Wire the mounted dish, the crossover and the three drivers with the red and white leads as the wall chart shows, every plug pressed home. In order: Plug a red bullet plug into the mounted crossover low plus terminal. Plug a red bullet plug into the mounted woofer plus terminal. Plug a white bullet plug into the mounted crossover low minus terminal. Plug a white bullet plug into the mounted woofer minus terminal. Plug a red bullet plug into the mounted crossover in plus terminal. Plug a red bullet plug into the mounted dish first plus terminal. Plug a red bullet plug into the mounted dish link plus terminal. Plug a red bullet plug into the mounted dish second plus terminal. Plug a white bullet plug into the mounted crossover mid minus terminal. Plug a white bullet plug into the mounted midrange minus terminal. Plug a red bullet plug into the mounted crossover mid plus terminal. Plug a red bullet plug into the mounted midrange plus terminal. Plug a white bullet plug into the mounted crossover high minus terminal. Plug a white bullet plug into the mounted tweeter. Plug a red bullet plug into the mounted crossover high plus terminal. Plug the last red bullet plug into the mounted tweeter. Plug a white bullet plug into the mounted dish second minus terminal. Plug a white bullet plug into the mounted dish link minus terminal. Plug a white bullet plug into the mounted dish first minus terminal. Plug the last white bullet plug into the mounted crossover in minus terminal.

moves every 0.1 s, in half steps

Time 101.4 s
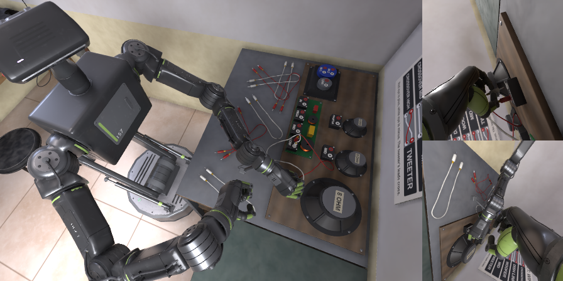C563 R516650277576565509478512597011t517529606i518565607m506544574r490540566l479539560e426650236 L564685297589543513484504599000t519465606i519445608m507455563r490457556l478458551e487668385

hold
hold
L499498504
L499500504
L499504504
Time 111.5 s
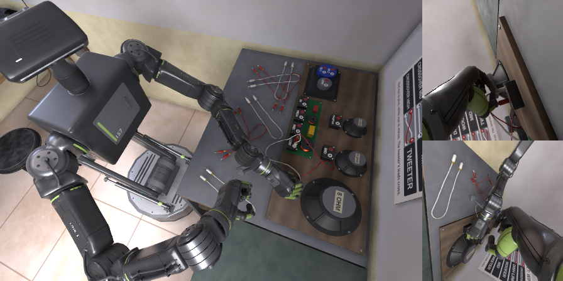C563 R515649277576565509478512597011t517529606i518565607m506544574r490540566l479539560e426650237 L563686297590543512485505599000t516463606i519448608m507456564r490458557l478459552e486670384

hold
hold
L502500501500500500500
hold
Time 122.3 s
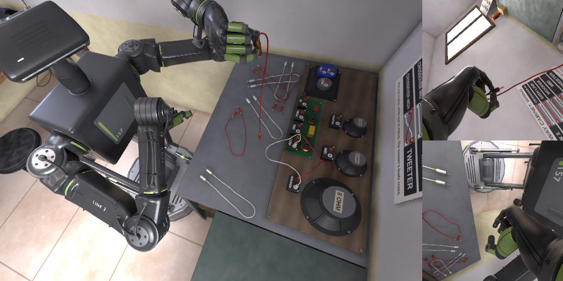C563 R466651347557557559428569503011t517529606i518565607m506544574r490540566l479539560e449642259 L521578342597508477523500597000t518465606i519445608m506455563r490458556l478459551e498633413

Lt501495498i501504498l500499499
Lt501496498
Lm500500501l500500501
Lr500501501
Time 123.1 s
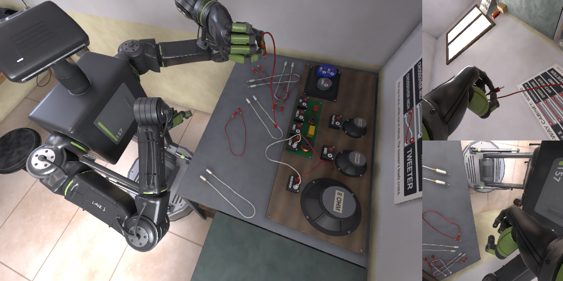C563 R466651347557557559428569503011t517529606i518565607m506544574r490540566l479539560e449642259 L526581343597507477523500597000t519465606i519444609m506455564r490458557l478458552e498635414

L584546521t501495498
L575544524
L540538540496502499500
L505532558493502497500e471552555
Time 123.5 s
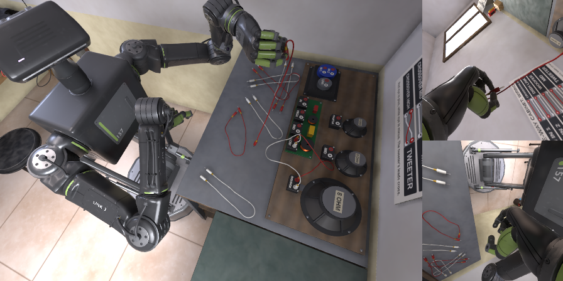C563 R467651347557557559428569503011t517529606i518565607m506544574r490540566l479539560e449642259 L539590351597506476524502597000t519465606i519444609m506455564r490458557l478458552e494646423

L485530574493504497500e462552567
L483534584494504500500e452550576
L486534587495504502500t501494497e445544577
L487534585495504502500t501493496i501506497m500500499r500499499l500500499e441540571
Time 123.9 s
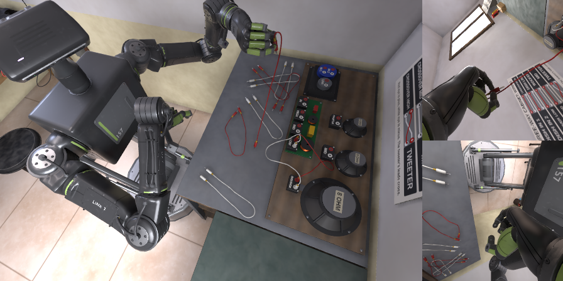C563 R466650347557557559428569502011t517529606i518565607m506544574r490540566l479539560e449642259 L536598369596504472527507596000t519465606i519444609m506455564r490458557l478458552e485657438

L489536582499502502500t501492496e440538562
L486540576i501507496e440538551
L487548570504498501500t501491495i501508495e439542538
L489556565507496503500t502491495e442546526
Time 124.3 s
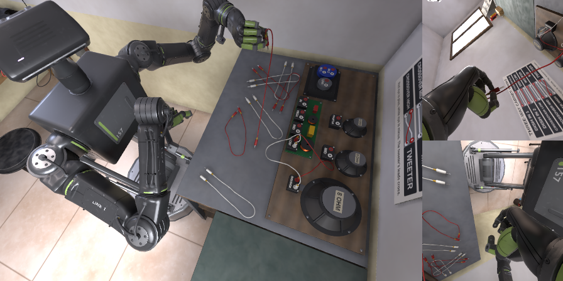C563 R466650347557557559428569503011t517529606i518565607m506544574r490540566l479539560e449642259 L534608385596505473527506596000t518464606i519445608m506455563r490457556l478458551e471665449

L490566556510494502500i502508496e443552514
L496576546511492500500
L522586531505494504500
L550590514496496509500
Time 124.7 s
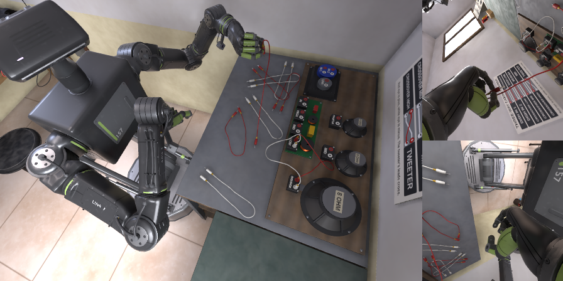C563 R466651347557557559428569502011t517529606i518565607m506544574r490540566l479539560e449642259 L536625394597508476523502597000t519464606i520444609m506455563r490457556l478458551e460677450

L576586505495498513500t501492496i500507496
L590576502498496514500t500495498i499505498
L596568502500496515500i500504498e530500473
L596566502500496515500t501494497i501505497
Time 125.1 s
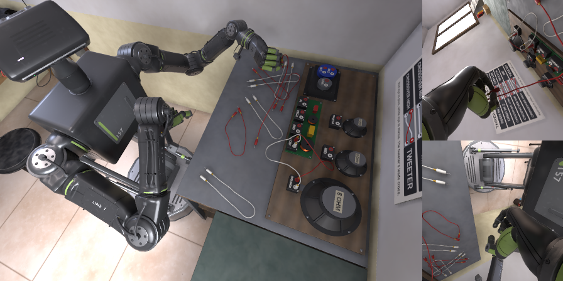C563 R466651347557557559428569502011t517529606i518565607m506544574r490540566l479539560e449642259 L556642395596518478521507598000t519465606i519444609m506455563r490457556l478458551e462681445

L594566501503494514500i501506497
L594566501505494515500t501492496
L591570500505494515500i501507496
L587574498505494515500t502491495i502508496
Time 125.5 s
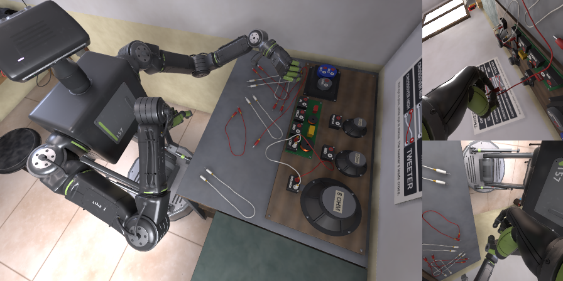C563 R466651347557557559428569503011t517529606i518565607m506544574r490540566l479539560e449642259 L577658395594529482517506598000t519464606i519445609m506455563r490457556l478458551e471678438

L581580496509492515500
L572580497511492515500
L551564497510492513500t501491495i501508495
L527540498508494507500
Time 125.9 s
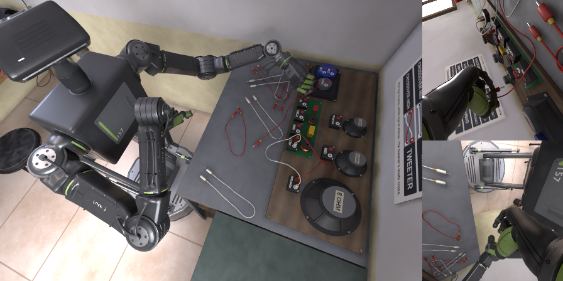C563 R467651347557557559428569503011t517529606i518565607m506544574r490540566l479539560e449642259 L590674395591539489511501599000t519464606i520444609m506455563r490457556l478458551e479673430

L512518498
L503506499502498501500t501492496i500507496
L499500497t501495497i500505497
Lt500496498i500504498
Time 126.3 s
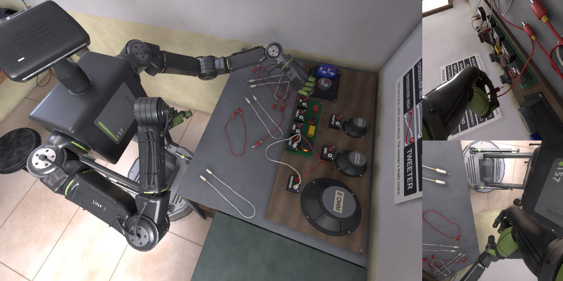C563 R466651347557557559428569502011t517529606i518565607m506544574r490540566l479539560e449642259 L592676395591540491510500599000t519465606i519445609m506455563r490457556l478458551e480673428

Lm500500501
Li500503498l501500501
Lr500501501
hold
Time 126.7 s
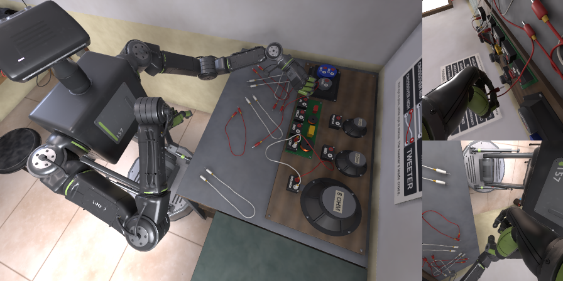C563 R466651347557557559428569502011t517529606i518565607m506544574r490540566l479539560e449642259 L592676395591540491510500599000t519465606i519444608m506455564r490457557l478458552e480673428

hold
hold
hold
L498498499
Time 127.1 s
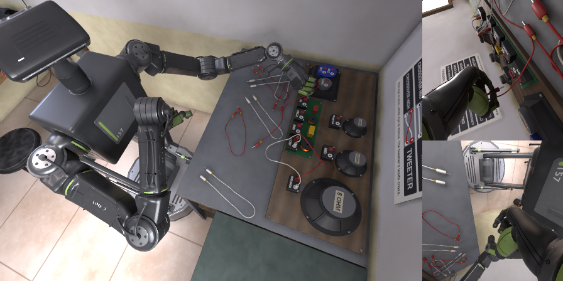C563 R466651347557557559428569502011t517529606i518565607m506544574r490540566l479539560e449642259 L592676395591540491510500599000t519465606i519444608m506455564r490458557l478458552e480673428

L494510498500500494500
L493522497501500487500
L493532497
L494532498500500496500
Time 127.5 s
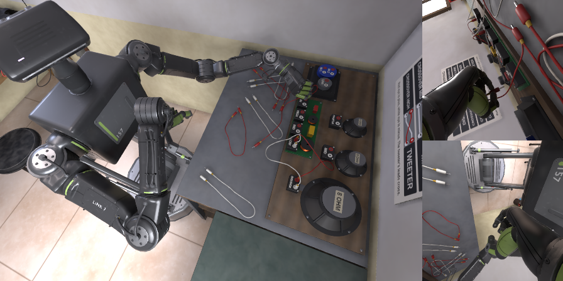C563 R466651347557557559428569502011t517529606i518565607m506544574r490540566l479539560e449642259 L591681394593535491510499599000t518465606i519444608m506455564r490458557l478458552e478677428

L498526495
L499518493
L500510496
L499508497
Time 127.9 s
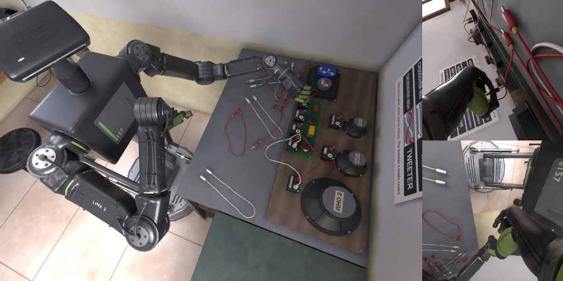C563 R466651347557557559428569503011t517529606i518565607m506544574r490540566l479539560e449642259 L591686393593535491510499599000t518465606i519444608m506455564r490458557l478458552e477678426

L498508499
L498508499
hold
Lt502495497i501505498
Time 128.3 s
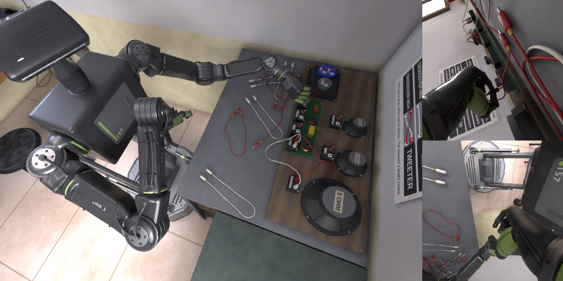C563 R466651347557557559428569503011t517529606i518565607m506544574r490540566l479539560e449642259 L591687393594534491510500599000t518465606i518444608m506455564r490458557l478458552e477679426

Lt502494497r499499499l500500499
Lt502493496i501506497m500500499
Lt501492496i501507496
Lt501491496i501508496r500500499
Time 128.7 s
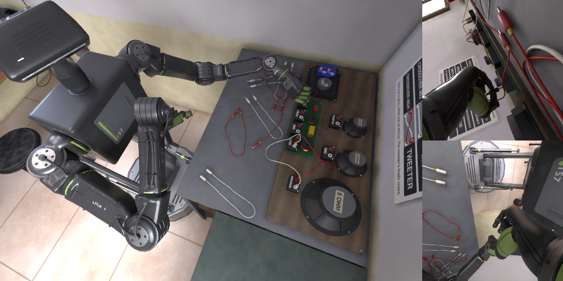C563 R466651347557557559428569502011t517529606i518565607m506544574r490540566l479539560e449642259 L591687393593534491510500599000t519464606i518444608m506455563r489457556l478458551e477679426

hold
Li502508496
L498500499
L498492499
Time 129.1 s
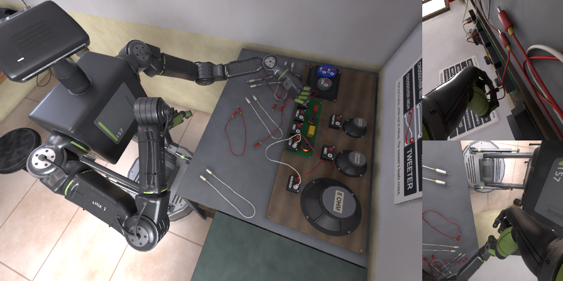C563 R466651347557557559428569503011t517529606i518565607m506544574r490540566l479539560e449642259 L591687393593534491510500599000t519464606i519444609m506455563r490457556l478458551e477679426

L498484499
L495484502t501493496
L490490503t501495497i500505497
Lt500496498
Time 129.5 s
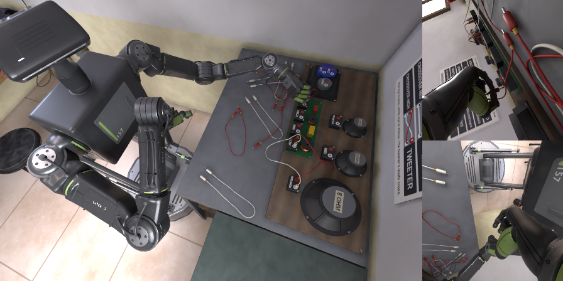C563 R466651347557557559428569502011t517529606i518565607m506544574r490540566l479539560e449642259 L591685394593535491510499599000t519464606i519444609m506455563r490457556l478459551e476678427

Li500504498m500500501r500500501
L498496499l501500501
hold
hold
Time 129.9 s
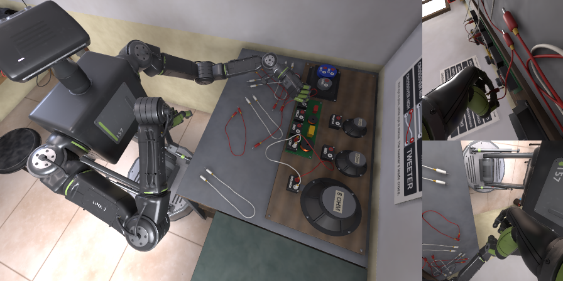C563 R466651347557557559428569502011t517529606i518565607m506544574r490540566l479539560e449642259 L591685394593535491510499599000t519464606i519444609m506455564r490457557l479459552e476679427

L497498497
L498500495
L498504495
L496506499
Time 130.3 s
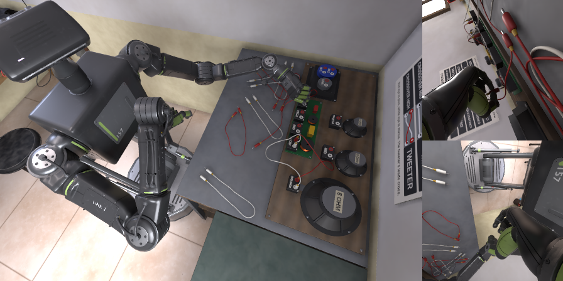C563 R466651347557557559428569503011t517529606i518565607m506544574r490540566l479539560e449642259 L591686393593534491510499599000t519464606i519444609m506455564r490457557l479459552e476679427

L496508500
L498506499
L498504499
hold
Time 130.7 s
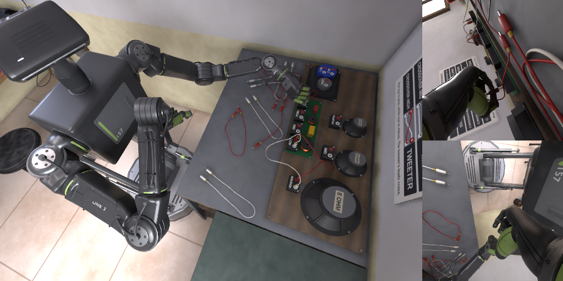C563 R466651347557557559428569503011t517529606i518565607m506544574r490540566l479539560e449642259 L591687393594534491510500599000t518464606i519444609m506455564r490457557l479459552e476679426

Lt502495497i501505497
Lt502494497i501506497m500500499r500500499l500500499
Lt502493496i501507496
Lt502492495
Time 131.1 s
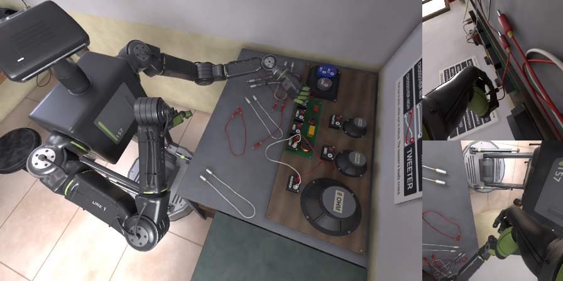C563 R466651347557557559428569502011t517529606i518565607m506544574r490540566l479539560e449642259 L591687393593534491510500599000t518464606i519444608m506455563r490457556l478459551e476679426

L496500499t502491495i501508496
L498492499
L498484499
L496484500t501492496i501507497
